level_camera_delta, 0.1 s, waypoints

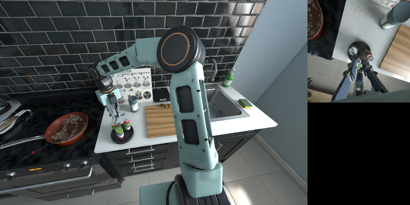R -225 481 424, -1 100 0, 73 1 69, 19. Base. Camera 670, 0 67 74, 100 0 0

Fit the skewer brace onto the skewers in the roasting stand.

R502500498500500500494 B500501500
